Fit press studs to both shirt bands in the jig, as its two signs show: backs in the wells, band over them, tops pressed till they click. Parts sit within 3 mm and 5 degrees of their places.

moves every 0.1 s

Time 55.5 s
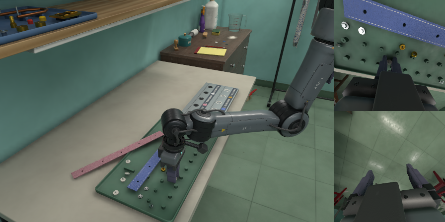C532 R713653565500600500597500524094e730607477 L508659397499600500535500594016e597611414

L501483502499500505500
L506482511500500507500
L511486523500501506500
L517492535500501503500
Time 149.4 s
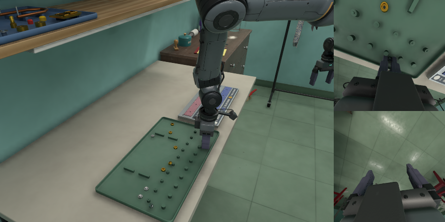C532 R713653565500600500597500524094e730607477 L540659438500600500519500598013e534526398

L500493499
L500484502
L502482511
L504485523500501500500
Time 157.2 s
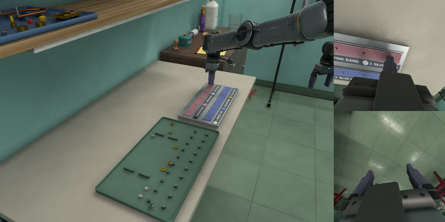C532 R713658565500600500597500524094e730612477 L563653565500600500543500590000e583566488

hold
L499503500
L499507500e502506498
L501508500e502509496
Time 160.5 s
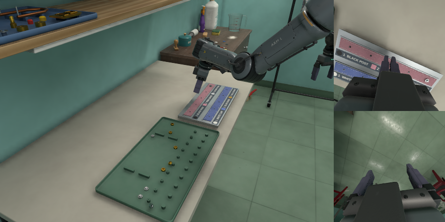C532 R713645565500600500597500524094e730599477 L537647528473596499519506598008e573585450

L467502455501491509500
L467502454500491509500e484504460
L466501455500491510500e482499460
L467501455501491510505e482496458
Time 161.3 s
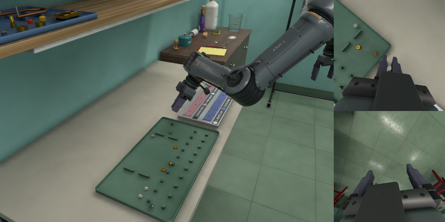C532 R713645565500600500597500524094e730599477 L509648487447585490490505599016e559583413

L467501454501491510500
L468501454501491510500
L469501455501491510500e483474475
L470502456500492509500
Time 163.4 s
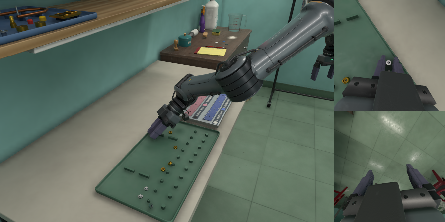C532 R713645565500600500597500524094e730599477 L487657452434570472462500592023e550571398

L500500500500500500485
hold
hold
hold
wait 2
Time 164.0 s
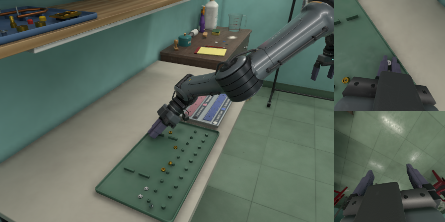C532 R713645565500600500597500524094e730599477 L487657452434570472462500592013e550571398

hold
L500500500500500500495
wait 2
L500490500
L500481501
L503480503501500497500
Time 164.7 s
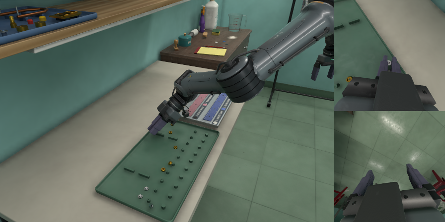C532 R713645565500600500597500524094e730599477 L487651453434570473462500592013e550570397

L508485505502501493500e507507494
L513493507504501488500e512514498
L515499509506501484500
L517502510506501483500
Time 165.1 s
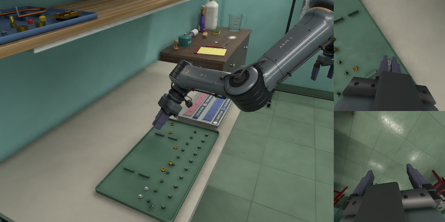C532 R713645565500600500597500524094e730599477 L492649456449584480464500593013e556576396

L518503511505501483500
L518503511506501483500
L518502511506501483500e520523531
L516501509505501484500e521522537
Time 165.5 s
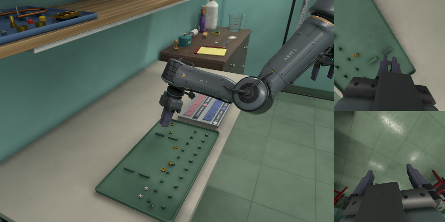C532 R712645565500600500597500524094e730599477 L500650461472595490465500594013e564587406

L514501510505501486500e525520543
L513501509504501487500e533520553
L517504509504501486500e532514557
L521507510504501487500e524506546
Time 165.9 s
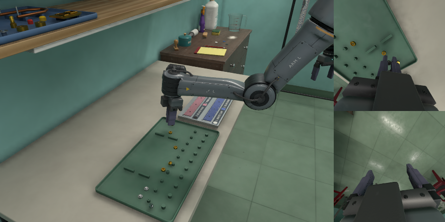C532 R713645565500600500597500524094e730599477 L507651466493600498467499594013e577595428

L519508511502501491500e517504525
L515508509500500495500e513504509
L510506505e509504501
L505504503e505503498
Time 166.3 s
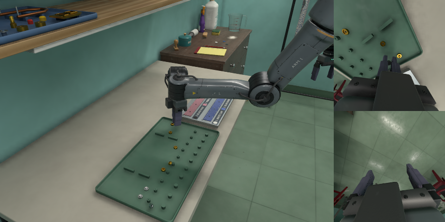C532 R713645565500600500597500524094e730599477 L513654469500600499467500594013e583596435

L502501501501500500500e502501499
L500500500e501500500
hold
hold
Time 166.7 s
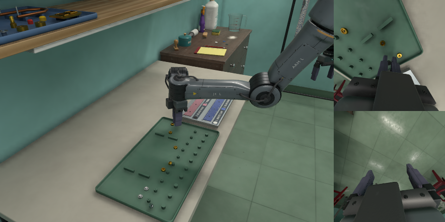C532 R713645565500600500597500524094e730599477 L513654469500600500467500595013e583597435

L499504499
L499509498
L499510498
L499507499500500500510e501501492
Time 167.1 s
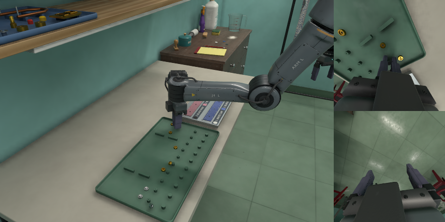C532 R713645565500600500597500524094e730599477 L513658469500600500467500594013e582597431

L500503500500500500507
hold
hold
hold
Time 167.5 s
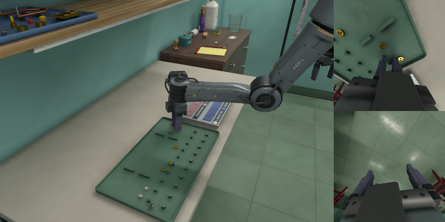C532 R713645565500600500597500524094e730599477 L513658469500600500467500595020e583597430

hold
hold
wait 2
L501493500
L501487501500501501500e512502512
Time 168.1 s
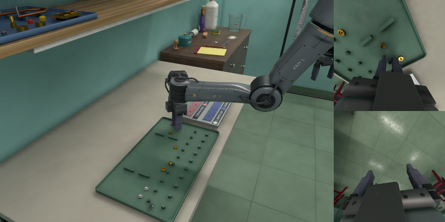C532 R713645565500600500597500524094e730599477 L513657469500600500467500595020e583597431

L501490502499504505500e513505498
L501495501498508509500e510507480
L501497499497510511500
L502498500498510512503
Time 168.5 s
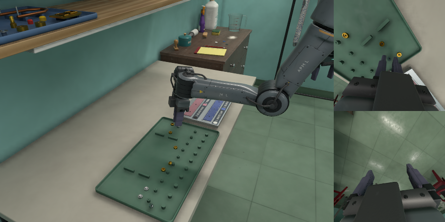C532 R713645565500600500597500524094e730599477 L514654469488599498477500597020e588600425

L502498502498510512500
L502499502498509510500
L502500501499507507500
L501500501500504504500
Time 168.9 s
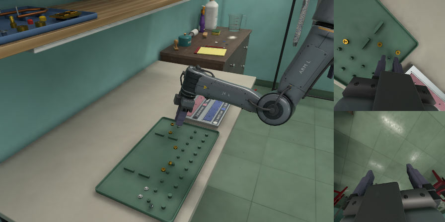C532 R713645565500600500597500524094e730599477 L515653470473596497491500600023e585599410

L501500501500502502500
hold
L500500500
hold
hold
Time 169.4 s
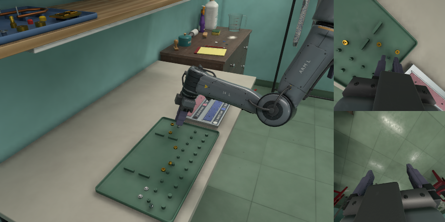C532 R713645565500600500597500524094e730599477 L515653470471596498492500600023e584598408

hold
L498499500500500506500
L497499500500500512500
L496499498499500515500
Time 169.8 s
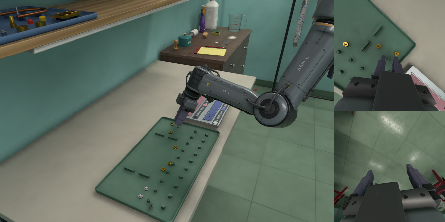C532 R713645565500600500597500524094e730599477 L514653470460591497492500600023e579595400

L497498500499500516500
L498498502500500516500
L498499501500500516500
L498499499499501515500
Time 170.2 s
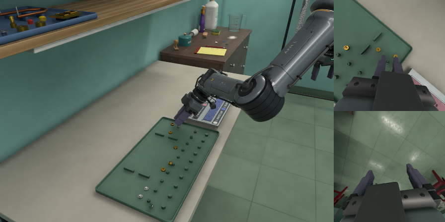C532 R713645565500600500597500524094e730599477 L513652470438578495492500600023e562580390

L498498499499501514500
L499499500500500510500
L500500499500500506500
L500500499
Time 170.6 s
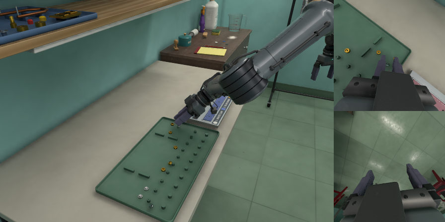C532 R713645565500600500597500524094e730599477 L512652470428569495493500600023e551570393

hold
hold
hold
L501505500500499500500
L500509500
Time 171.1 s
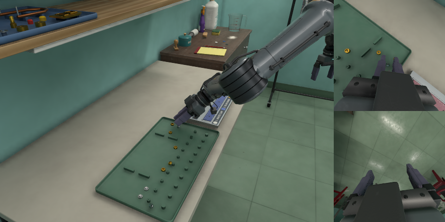C532 R713645565500600500597500524094e730599477 L512652470428569494492500600023e551570394

L500510501
L500509500
L500507500
L500505500
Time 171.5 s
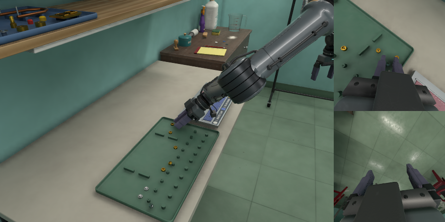C532 R713645565500600500597500524094e730599477 L512656470428569494492500600023e551571396

hold
hold
L500500500500500500485
hold
hold
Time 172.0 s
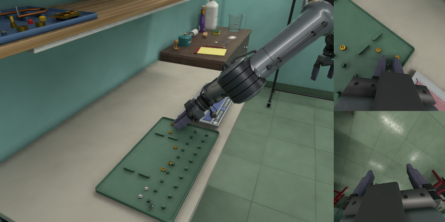C532 R713645565500600500597500524094e730599477 L512657470428569494492500600017e551571396

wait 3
L500500500500500500495
hold
hold
L500491500
L500483500
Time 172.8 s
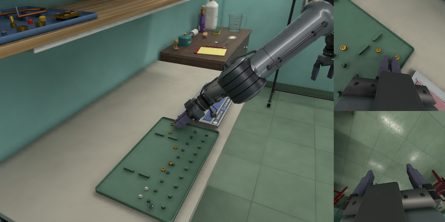C532 R713645565500600500597500524094e730599477 L512655470428569494492500600012e551571396

L499481498499502498500
L498484497497504496500
L497490496495507493500e512508486
L497497496494510490500
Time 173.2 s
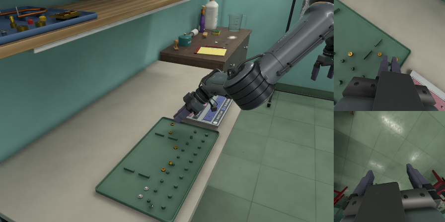C532 R713645565500600500597500524094e730599477 L512649469433574496498504600012e555572389

L496500495493511489500
L497501494493512489500
L497502494493512489500
L496502494492511489500
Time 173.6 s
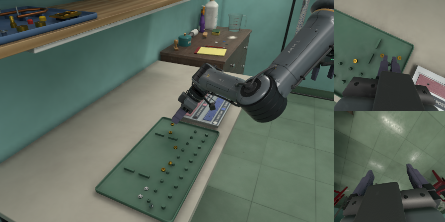C532 R713645565500600500597500524094e730599477 L510649466446584499518513598012e563579387

L496501494492511489500
L497501494493512488500
L497501493493512488500e501508520
L497501493492511489500
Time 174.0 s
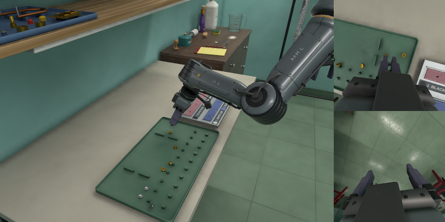C532 R713645565500600500597500524094e730599477 L509649463462592498538518591012e567585394

L496501494492512489500
L497501495493512489500e474482515
L497500494493512489500e456460507
L495499491492511488500e457455507
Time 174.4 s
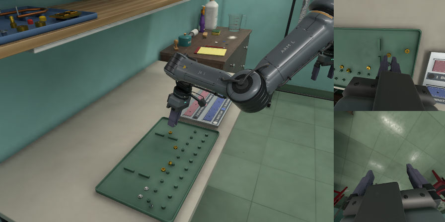C532 R713645565500600500597500524094e730600477 L508650461476597493557519580012e555577400

L495499491492511488500e467461512
L498500492493512488500e474466515
L498501492493512488500e479469518
L496500492493512489500e482472522
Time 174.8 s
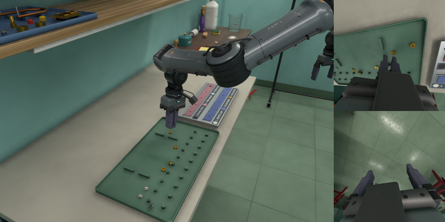C532 R713645565500600500597500524094e730599477 L506650457493599485574515566012e543562406

L496499492493511489500e486476525
L497499492493511489500e489479528
L497500492493511490500e492482529
L497501492493510490500e496487532
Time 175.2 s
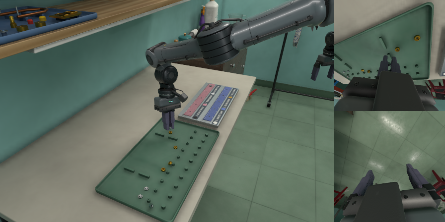C532 R713645565500600500597500524094e730599477 L505650454506597475586508551012e538552417

L496502491493510491500e499491533
L495503490493510492500e503494535
L492505489494509493500e507501536
L488508487495507496500
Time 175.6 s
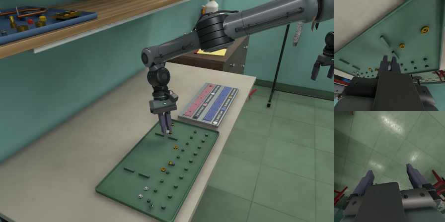C532 R713645565500600500597500524094e730599477 L502651449514593465593500538012e538550433

L489509487495505499500
L494507491497503500500
L497504497
L498501498499500500500
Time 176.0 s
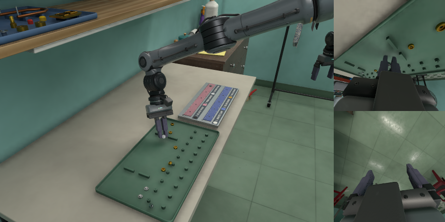C532 R713645565500600500597500524094e730599477 L499654446514591461594500533012e542554441

L499500499
hold
hold
L501506500
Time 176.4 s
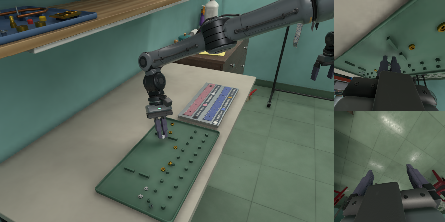C532 R713645565500600500597500524094e730599477 L499654445514591460594500533012e543554443

L501510501
L501509503
L500506502500501500510
L499503500500500500508
